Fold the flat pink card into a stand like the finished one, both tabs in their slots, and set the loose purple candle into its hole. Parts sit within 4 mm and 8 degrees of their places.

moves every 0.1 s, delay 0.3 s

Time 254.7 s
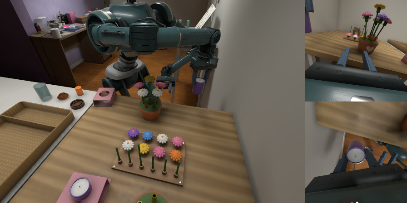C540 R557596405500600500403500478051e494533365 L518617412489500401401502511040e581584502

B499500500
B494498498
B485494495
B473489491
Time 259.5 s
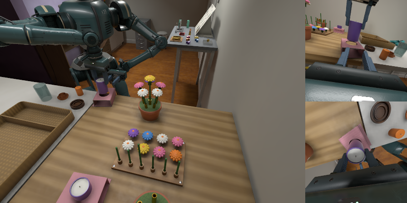C540 R436600409500600500406500535051e368533378 L438617432473500404404502527040e515584510

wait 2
R500502500
R501505501
R500509501
R500511501
R500513500
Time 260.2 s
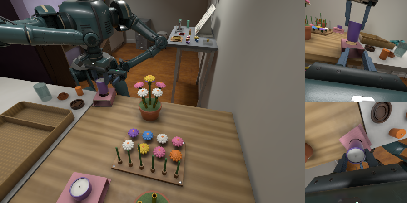C540 R436601409501600500406500535051e369533378 L438617432473500404404502527040e515584510

R500515500
R500517500
R499517500
R500514500
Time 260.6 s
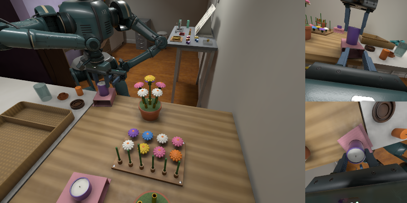C540 R436607409500600500406500535051e370536378 L438617432473500404404502527040e515584510

R500510500
R500505500
hold
hold
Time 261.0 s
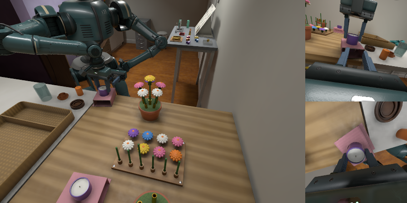C540 R436613409500600500406500535051e371539377 L438617432473500404404502527040e515584510

hold
R500499500500500500519
hold
hold
hold
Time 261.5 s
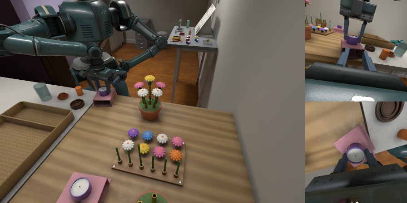C540 R436613409500600500406500535052e371540377 L438617432473500404404502527040e515584510

R500500500
hold
R500495500 L500499502
R500486500 L501499506
R500479500 L502498511
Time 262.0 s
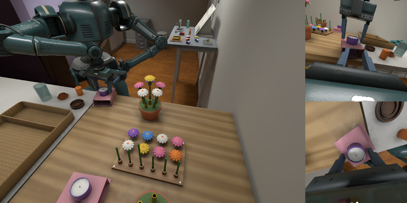C540 R436613409500600500406500535070e371540377 L438617432473500404404502527040e515584510

R500476500e497485501 L503498514e503503520
R500471500 L504497515e502504524
R500466500 L503497516
R500466500 L503497515
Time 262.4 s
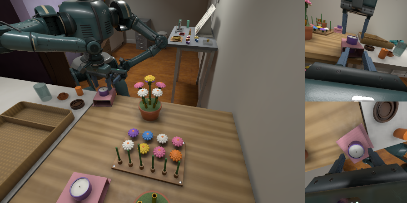C540 R436605409501600500406501535070e370536378 L439616436473500404404502527040e516584515

R500471499 L503498514e502500517
R500481500 L502498512e501502518
R500490500 L502498510e500502517
L501498507e500501512
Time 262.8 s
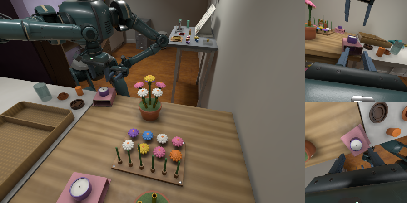C540 R436591409501600500406501535070e368529379 L440615443473500404404502527040e518584522

hold
R501500500
hold
R500500500
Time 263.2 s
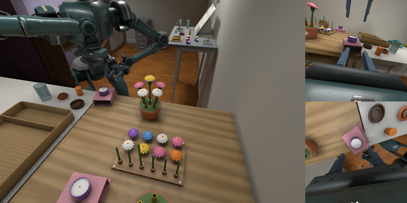C540 R436589409500600500406500535070e367528379 L441615446473500404404502527040e518585528

hold
hold
hold
hold
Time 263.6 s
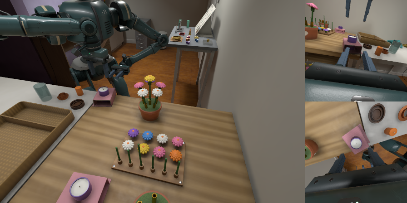C540 R436589409500600500406500535070e368528379 L441615446473500404404502527040e518585528

hold
hold
hold
hold
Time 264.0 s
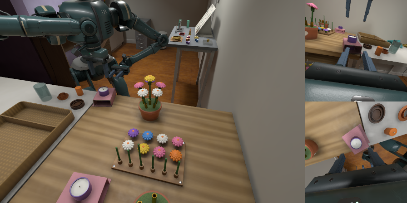C540 R436589409500600500406500535070e368528379 L441615445473500404404502527040e518585528

hold
hold
hold
hold
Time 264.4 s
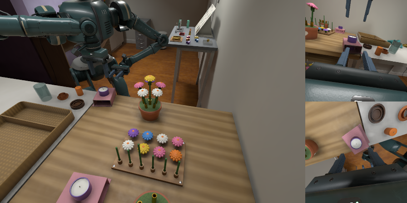C540 R436589409500600500406500535070e368528379 L441615445473500404404502527040e518585528

done
